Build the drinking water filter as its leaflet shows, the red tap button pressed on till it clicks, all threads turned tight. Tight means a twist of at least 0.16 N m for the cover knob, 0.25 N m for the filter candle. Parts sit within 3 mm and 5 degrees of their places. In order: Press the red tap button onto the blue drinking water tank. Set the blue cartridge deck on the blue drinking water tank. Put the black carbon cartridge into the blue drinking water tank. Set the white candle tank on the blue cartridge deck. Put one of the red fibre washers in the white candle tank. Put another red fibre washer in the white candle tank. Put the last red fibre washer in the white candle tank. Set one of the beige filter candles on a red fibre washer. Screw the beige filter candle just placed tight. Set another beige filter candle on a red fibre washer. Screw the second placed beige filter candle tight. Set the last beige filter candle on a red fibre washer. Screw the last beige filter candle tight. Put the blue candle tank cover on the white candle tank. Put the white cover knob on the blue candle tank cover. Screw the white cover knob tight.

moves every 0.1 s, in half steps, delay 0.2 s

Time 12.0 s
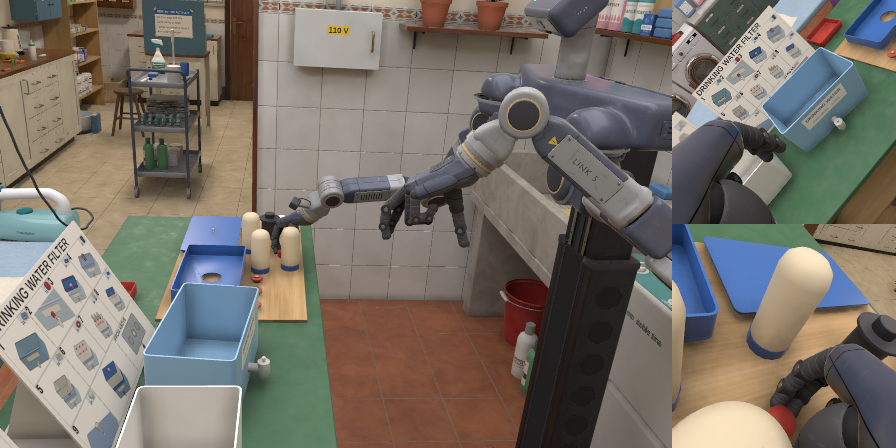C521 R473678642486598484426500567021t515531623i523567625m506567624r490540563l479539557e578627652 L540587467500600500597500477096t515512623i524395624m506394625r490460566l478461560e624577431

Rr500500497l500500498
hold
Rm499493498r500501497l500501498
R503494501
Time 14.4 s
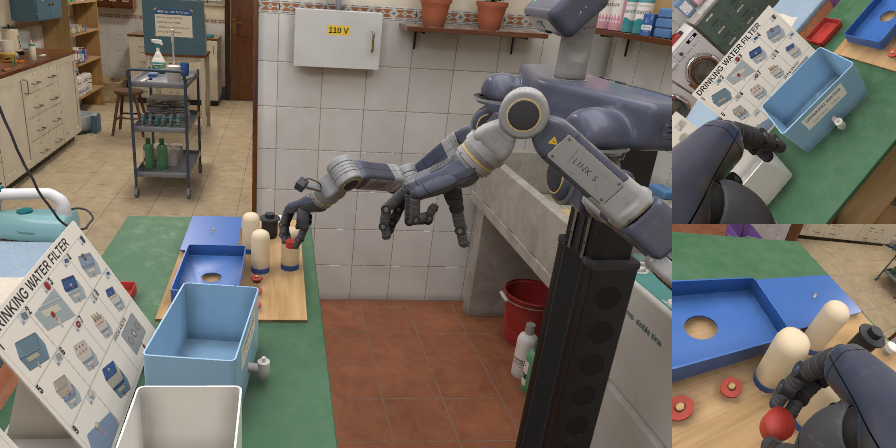C521 R482651595484598486434500575021t516530624i523566625m506566625r490543556l478542551e558622642 L540587467500600500597500477096t515512623i524395624m506394625r490460566l478461560e624577431

R520532400498504501500t501512496m499494498e471500431
R519530406498504501500t501512497e474498429
R517528414500504500500t501513496i500494498e478498431
R512520436t501514496i500493498m500493498e483496447
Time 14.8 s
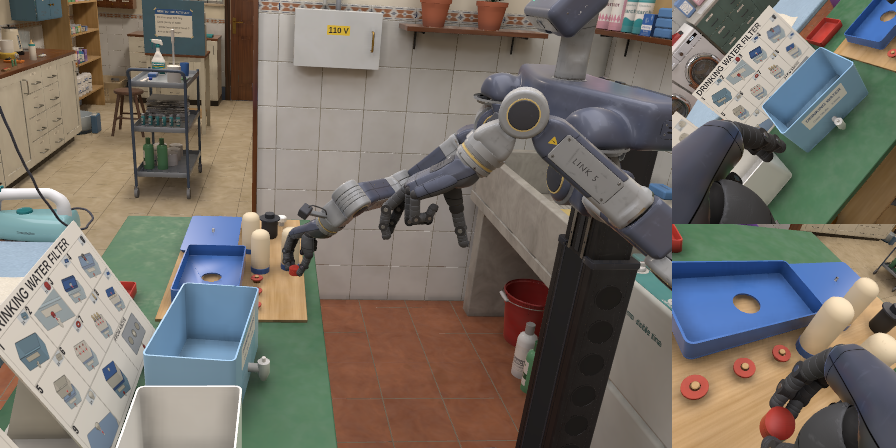C521 R486659573483598487436500577021t516531624i523567625m506566625r490543556l478542551e551623628 L540587467500600500597500477096t515512623i524395624m506394625r490460566l478461560e624577431

R508512460t501515495m500492497
R506504482497500499500t500513497i499494499m500494498
Rt500510497i499496499m500495498
R502500503i499495499
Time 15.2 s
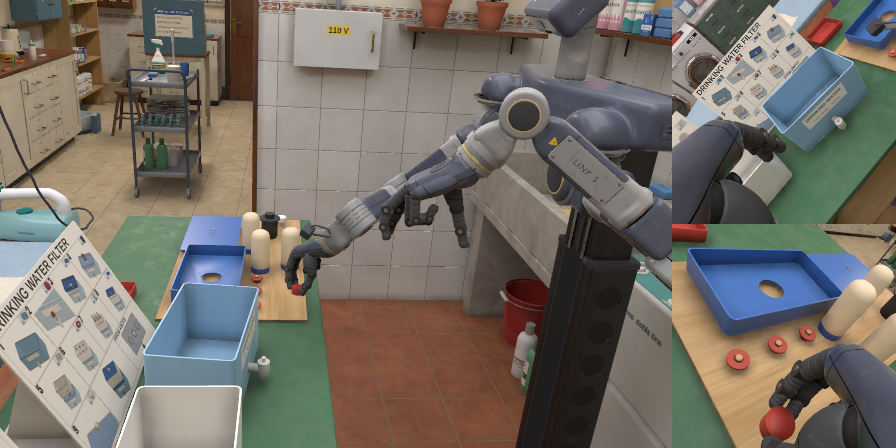C521 R488663560483598487437500578020t516531624i524566625m506566625r490543556l478542551e548622616 L540587466500600500597500477096t515512623i524395624m506394625r490460566l478461560e624577431

hold
hold
hold
hold
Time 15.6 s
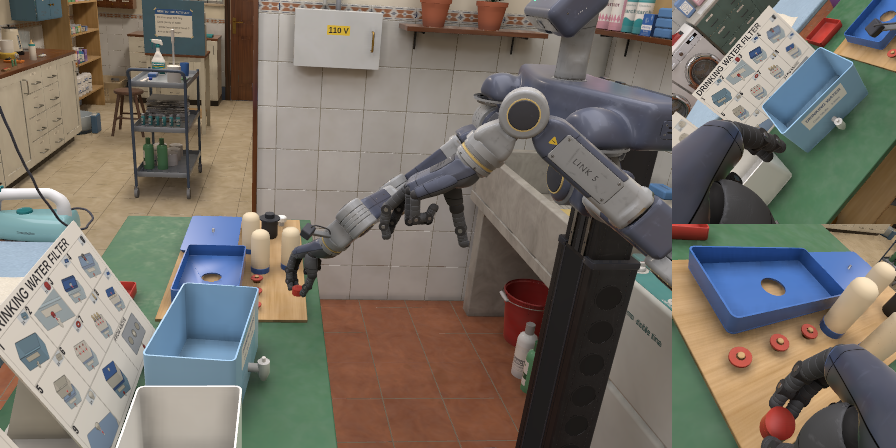C521 R489663560484598486437500578021t515530624i524567625m506566625r490543556l478542551e548622616 L540587467500600500597500477096t515512623i524395624m506394625r490460566l478461560e624577431

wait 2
B500501499
B500507495
B501515489
R502498499 B501523483
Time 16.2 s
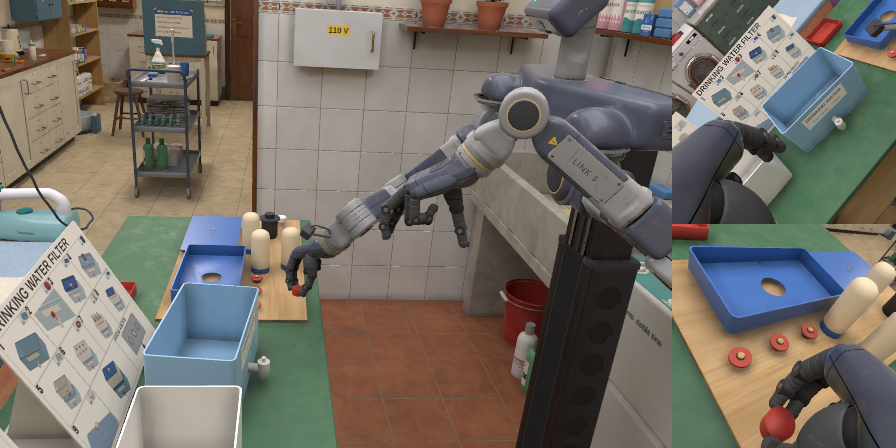C521 R489663560484598486438501578021t515530624i524567625m506566625r490543556l478542551e548622616 L540587467500600500597500476096t515512623i524395624m506394625r490460566l478461560e624577431

B502530477
B502537472
B503543467
B504548463
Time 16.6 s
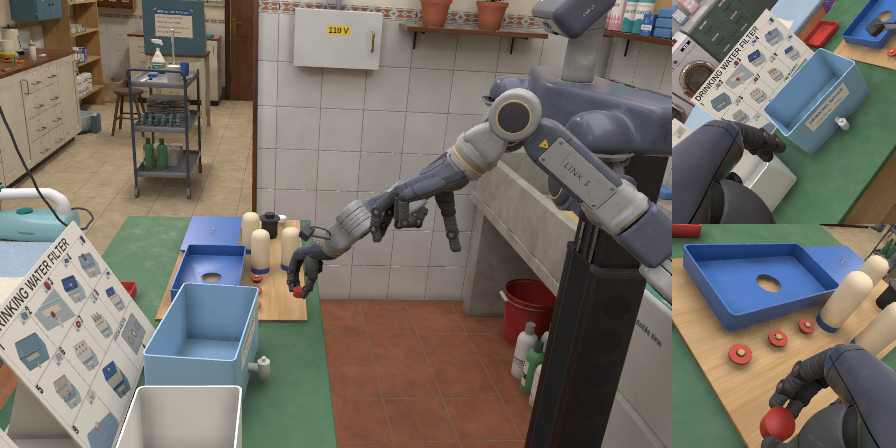C521 R489663558483598487441501581021t515530624i524567625m506566625r490543556l478542551e552622610 L536587462500600500596500472096t515512623i524395624m506394625r490460566l478461560e618577422

B504553459
R500500500 B504557457
B505559455
B505561454
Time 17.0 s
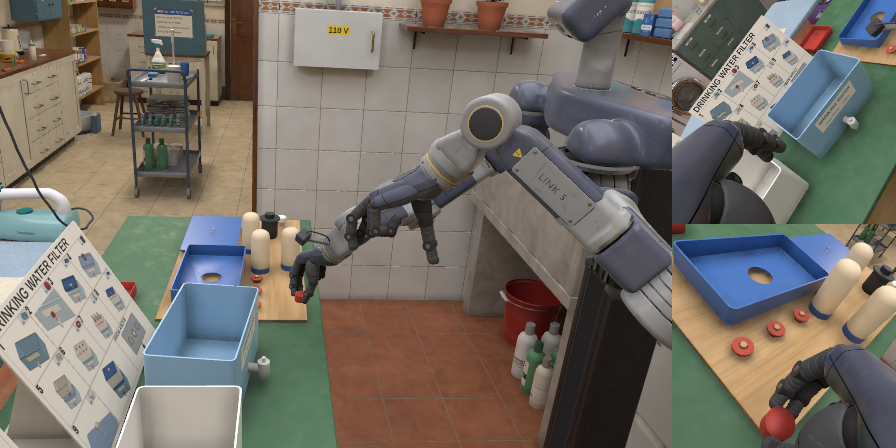C521 R490663552482598489451501587021t515530624i524567625m506566625r490543556l478542551e558622597 L526587452500600500592500461096t515512623i524395624m506394625r490460566l478461560e603577403

B505561453
B505561454
B505559455
B504556457
